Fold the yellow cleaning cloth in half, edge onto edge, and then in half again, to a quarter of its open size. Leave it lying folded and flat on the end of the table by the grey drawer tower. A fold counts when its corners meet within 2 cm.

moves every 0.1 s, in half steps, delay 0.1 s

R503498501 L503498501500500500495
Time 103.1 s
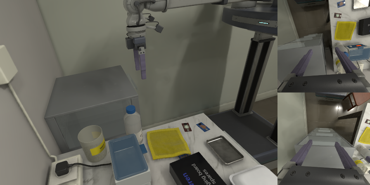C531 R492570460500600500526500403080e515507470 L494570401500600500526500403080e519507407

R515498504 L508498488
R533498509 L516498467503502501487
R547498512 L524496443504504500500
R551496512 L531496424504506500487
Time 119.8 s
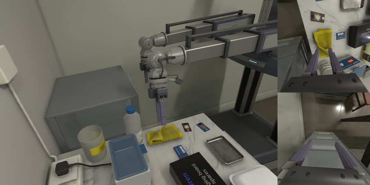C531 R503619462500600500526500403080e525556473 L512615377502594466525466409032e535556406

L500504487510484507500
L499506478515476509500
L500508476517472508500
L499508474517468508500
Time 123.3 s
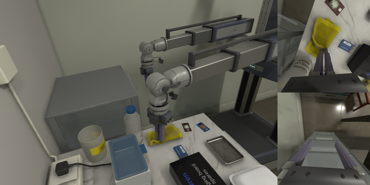C531 R503626462500600500526500403080e525563473 L508626365500600500576500435003e531563376

hold
hold
hold
L500498500500500509500
L500496500499500518500
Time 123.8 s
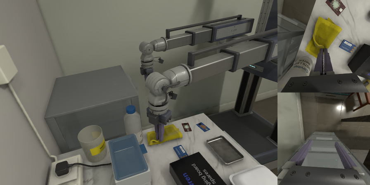C531 R503626462500600500526500403080e525563473 L508626365499600500576501435002e531563376

L501492502499500527500
L501488502500500533500
L497482503501498537500
L494476507501498537500
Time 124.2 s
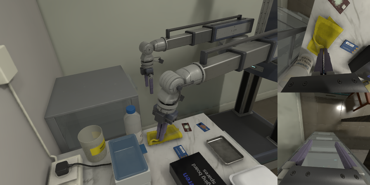C531 R503626462500600500526500403080e525563473 L508624365479598500575516435002e541563377

L486472513501496537500
L477470522502494534500
L464478532505490522500
L454490539506488508500
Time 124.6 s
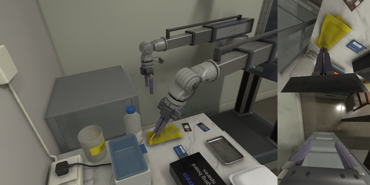C531 R503626462500600500526500403080e525563473 L504619369455590500571535439002e554563380

L458504532506490493500
L473516523502494481500
L486518513503496477500
L494514507502498479500
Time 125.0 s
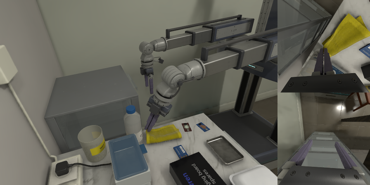C531 R503626462500600500526500403080e525563473 L496621375462593500577532444002e544563385

L499506503500498487500
hold
L503498501
hold
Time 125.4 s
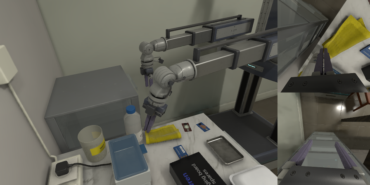C531 R503626462500600500526500403080e525563473 L496623375470595500580526446002e538563386

hold
L500498504
L500498509500500500519
L500498509
L496496506
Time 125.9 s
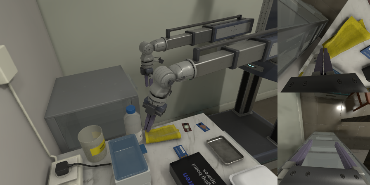C531 R503626462500600500525500403080e525563473 L496623376470595500580525445002e538563386

L492496506
L492498506
L495498504
L499496503499500503500
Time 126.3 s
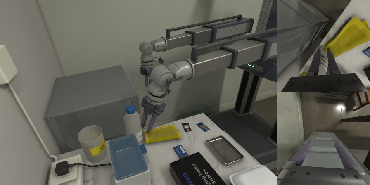C531 R503626462500600500526500403080e525563473 L494623377470595500580525446021e536563387

L501490502500500509500
L503484501499500518500
L504476500501498526500
L511470500502494530500
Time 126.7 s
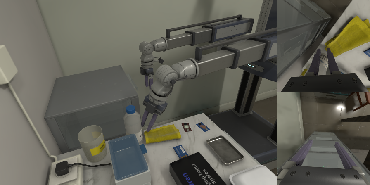C531 R503626462500600500526500403080e525563473 L494621377461592500577532446021e540563388

L530470498506488528500
L549474497510480522504
L562484496512474512500
L570494495515470504506
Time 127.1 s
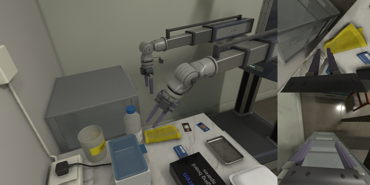C531 R503626462500600500526500403080e525563473 L502616377446584499576549457021e556563389

L573498496516470501500
L573498496516470501500
L570498495518470501500
L566500496517470499503
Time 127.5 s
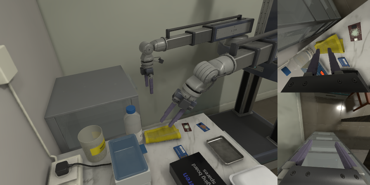C531 R503626462500600500526500403080e525563473 L517615375445583497582554481027e571563390

L554504498514474496500
L542508496512476492500
L523512498510482489500
L511512500508488488500
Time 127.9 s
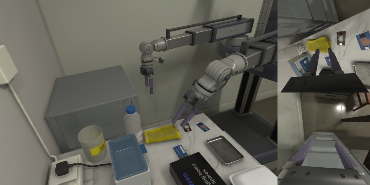C531 R503626462500600500526500403080e525563473 L528617375449586496586551502030e581563391

L503508501505494491500
hold
hold
hold
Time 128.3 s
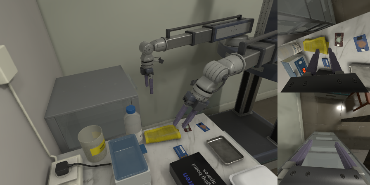C531 R503626462500600500526500403080e525563473 L528618375454588496588547507030e579563390

R500502500 L501502502
R500510500e500512500 L500510500e501512502
R501518502e500520500 L500518500e501520502
R501516502e500518500 L500516500e501518502
hold
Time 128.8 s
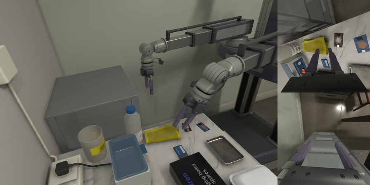C531 R503628462500600500526500403080e525565473 L528621375454588496588547507030e579565390

hold
hold
L501504502499498494500
L501510502500498487500
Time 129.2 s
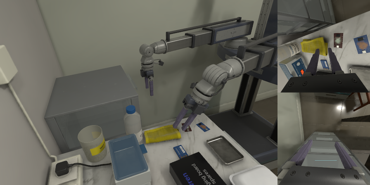C531 R503629462500600500526500403080e525566473 L528622375454589496588546507030e579566390

L501516502502498481500
L500516500503498477500
L498516501503498477500
L499512503502500479500
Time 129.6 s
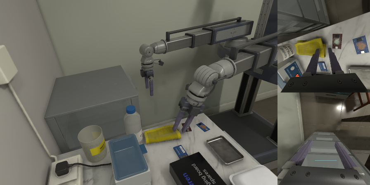C531 R503629462500600500526500403080e525566473 L528625375467594497594533509030e572566389

L501508502501500482500
L501506502501498484493
L496502502
L494500501500500496486
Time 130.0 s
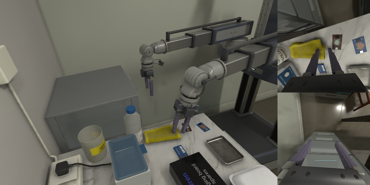C531 R503629462500600500526500403080e525566473 L528628375480598498597520510030e563566389

L491498500
L489498500501500502484
L492496501
L494498501500500500495
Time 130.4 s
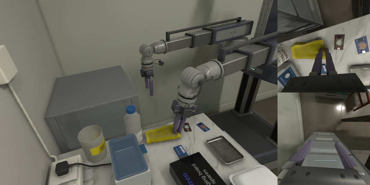C531 R503629462500600500526500403080e525566473 L526628375480598498597520510010e561566388

L493498499500502500495
L495498498
hold
L498498501
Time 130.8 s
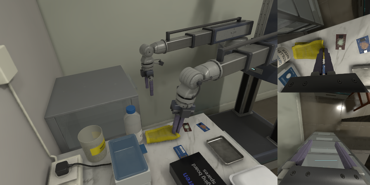C531 R503629462500600500526500403080e525566473 L525628375480598499598520510005e559566388

L498498501498500501490
L500498500
L511498500499500503500
L522496499501500506500
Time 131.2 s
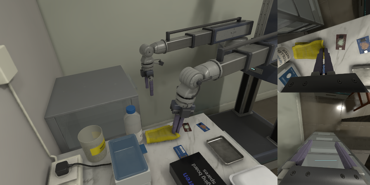C531 R503629462500600500526500403080e525566473 L525628375480598498597520510004e559566388

L534494498500500509500
L540492497498500510500
L539492498498500510500
L530492499500500509500
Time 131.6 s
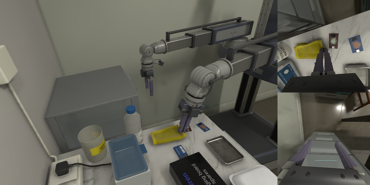C531 R503629462500600500526500403080e525566473 L532627374474596497596526510004e568566388

L515494500
hold
hold
hold
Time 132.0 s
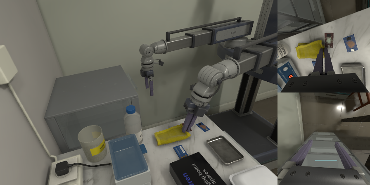C531 R503629462500600500526500403080e525566473 L535626374471596497595529510004e574566389

hold
R500488500e500490500 L501488502e501490502
R500476500e500478500 L501476502e501478502
R501468502e500470500 L500468500e501470502
R503474501e500478500 L502474499e503478501
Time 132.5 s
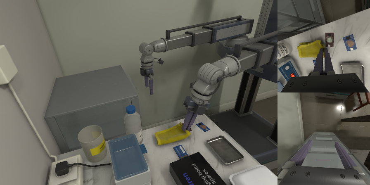C531 R503626462500600500526500403080e525564473 L535623374471596497595529510004e574564389

hold
R500498500
hold
hold
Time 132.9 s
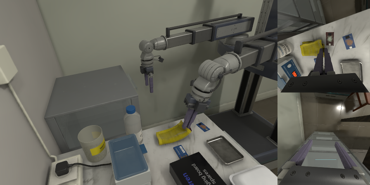C531 R503624462500600500526500403080e525561473 L535621374471596497595529510004e574561389

hold
L498492501498500510500
L496484500495500518500
L487476500494498525500
L472472497494498529500
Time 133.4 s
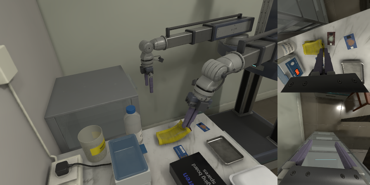C531 R503624462500600500526500403080e525561473 L534619374463593495592537509004e577561390

L457474493495496527500
L445480490498496519500
L439492491501496506500
L439504491503496497500
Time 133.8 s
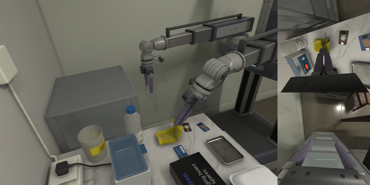C531 R503624462500600500526500403080e525561473 L524615372450586492585551511004e578561391

L448514493504496485500
L458522495506496475500
L472522495506498471500
L485518496505500472500
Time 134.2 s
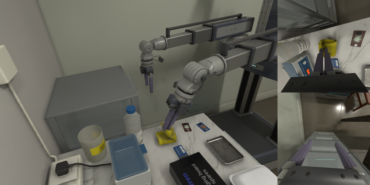C531 R503624462500600500526500403080e525561473 L513619371462592494591539515004e562561387

L494514501504500476500
L499508503503500479500
L501504502
hold
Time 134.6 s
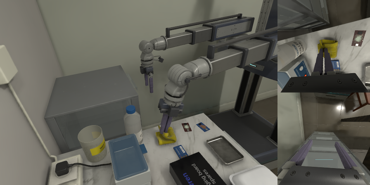C531 R503624462500600500526500403080e525561473 L512622370477597496596523515004e549561384

hold
L499498498
L496498495499500498520
L494498496
L493498499
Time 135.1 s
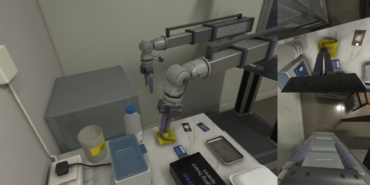C531 R503624462500600500526500403080e525561473 L512622370478598496596522515004e548561384

L491496500
L488496499
L491496500
hold
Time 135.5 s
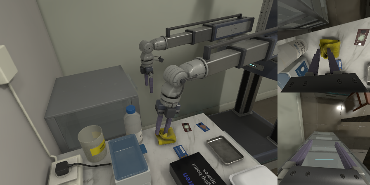C531 R503624462500600500526500403080e525561473 L509622369478598496596522515024e545561383

hold
hold
R501492502 L502492499
R501480502e500482500 L502480499e501482497
R501464502e500468500 L500464500e501468497
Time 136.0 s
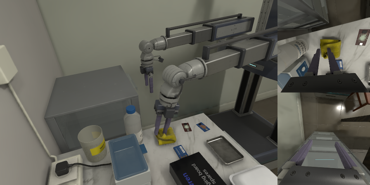C531 R503624462500600500526500403080e525561473 L509622369479598496596522515024e545561383

R502458499e500460500 L501458502e500460500
R502464499e500466500 L501464502e502466499
R500480500e500482500 L501480502e502482499
hold
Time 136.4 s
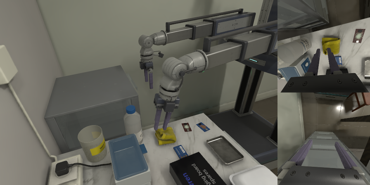C531 R503616462500600500526500403080e525554473 L509615369479598496596522515024e545554383

hold
hold
hold
L506500495502498495497
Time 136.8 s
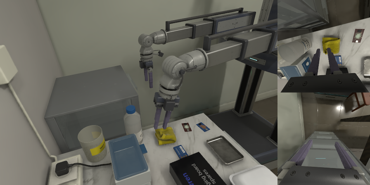C531 R503616462500600500526500403080e525553473 L509614369479598496596522515024e545553383

L510502489503498488491
L514504483503500479500
L517504479504502474490
L516502482503500479500
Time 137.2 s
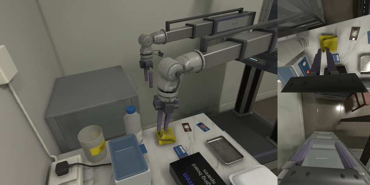C531 R503616462500600500526500403080e525553473 L511616367490599498598510516012e541553380

L514498487503500483500
L510498493
L504498498500500496500
hold
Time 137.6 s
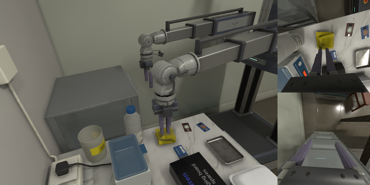C531 R502616462500600500526500403080e525553473 L513616364500600500599500516012e536553376

hold
hold
R503508501e500510500 L500508500e501510502
R503522501e500526500 L500522500e503526501
R501534502e500536500 L500534500e503536501
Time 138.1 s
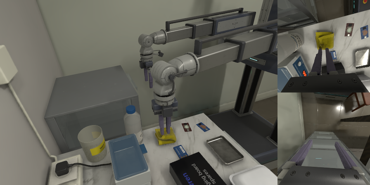C531 R503617462500600500526500403080e525554473 L513617364501600500599499516012e535554376

R500532500e500534500 L501530502e503534501
R500518500e500520500 L501518502e503520501
hold
R501496502
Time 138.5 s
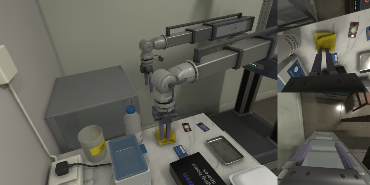C531 R503623462500600500526500403080e525560473 L513623364501600500599499516012e535560376

hold
hold
L500496504
L500496509
L500498511
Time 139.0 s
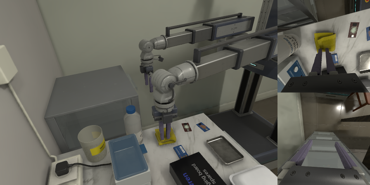C531 R503623462500600500526500403080e525560473 L513623364500600500599499516012e535560376

L500498509
hold
L501498502
hold
